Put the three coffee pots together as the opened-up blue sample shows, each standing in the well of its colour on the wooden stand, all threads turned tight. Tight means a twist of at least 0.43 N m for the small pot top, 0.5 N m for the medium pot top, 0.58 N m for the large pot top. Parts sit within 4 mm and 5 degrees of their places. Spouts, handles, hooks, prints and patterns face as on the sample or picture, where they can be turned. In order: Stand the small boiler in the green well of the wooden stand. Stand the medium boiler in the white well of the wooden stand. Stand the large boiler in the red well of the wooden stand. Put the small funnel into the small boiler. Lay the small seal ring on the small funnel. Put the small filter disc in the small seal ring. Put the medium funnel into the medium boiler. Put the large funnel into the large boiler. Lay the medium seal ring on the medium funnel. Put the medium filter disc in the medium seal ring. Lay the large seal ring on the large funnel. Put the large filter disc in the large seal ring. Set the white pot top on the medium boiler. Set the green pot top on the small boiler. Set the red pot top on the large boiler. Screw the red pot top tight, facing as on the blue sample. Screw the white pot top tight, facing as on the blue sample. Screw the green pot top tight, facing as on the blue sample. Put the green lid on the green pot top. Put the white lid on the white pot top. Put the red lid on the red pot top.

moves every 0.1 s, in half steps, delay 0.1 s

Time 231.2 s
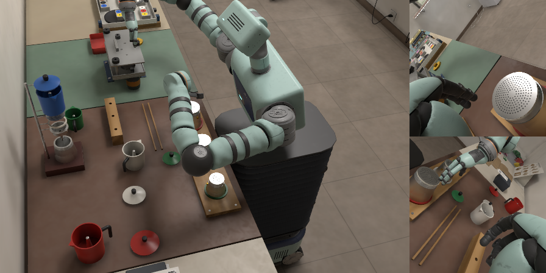C545 R443733604500600500519500402040t513504597i513575597m506537562e491718664 L486762544499600501512501401081t512512603i518409603m503408605e507731451

L430510422498474501500
L430510422498474501500
L430510422498474501500
L432510423498474501500
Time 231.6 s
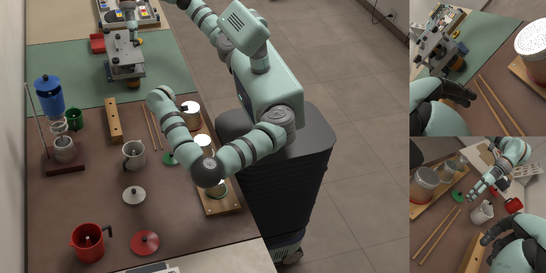C545 R443733604500600500519500402040t513504597i513575597m506537562e491718664 L470765527500600500532500405081t512513602i518408603m503408604e514733443

L436510428500474500500
L443508436500474500500
L457506450498474501500
L469502463498476501500
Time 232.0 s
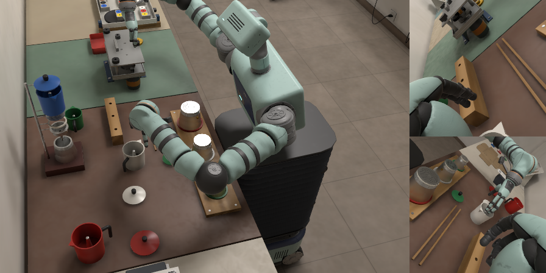C545 R443733604500600500519500402040t513504597i513575597m506537562e491718664 L455768511501600500550500413081t512513602i518408603m503408604e517735440

L483500479499486503500
hold
hold
L503496501500500500500
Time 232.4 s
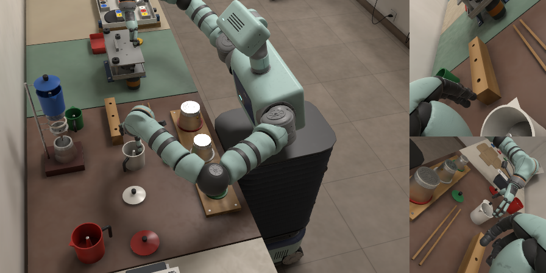C545 R443733604500600500519500402040t513504597i513575597m506537562e491718664 L450769506500600500559500419081t512513602i518408603m503408604e518735439

hold
L502498499
L504510500
L505522502
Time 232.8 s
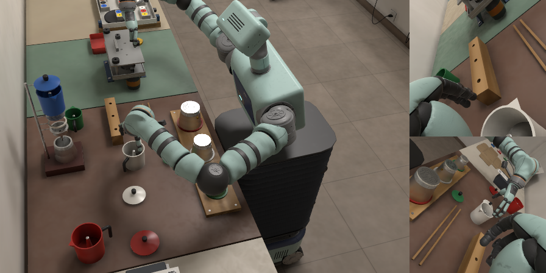C545 R443733604500600500519500402040t513504597i513575597m506537562e491718664 L450769506500600500559499419081t512513602i518408603m503408604e518735439

L505530502
L504532500
L504528500
L504522499
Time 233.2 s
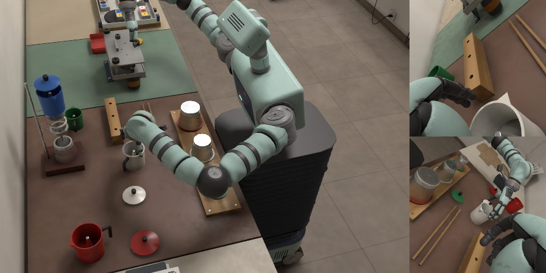C545 R443733604500600500519500402040t513504597i513575597m506537562e491718664 L451775506500600500559499419081t512513602i518408603m503408604e518738439

L502512499
L502506499
hold
hold
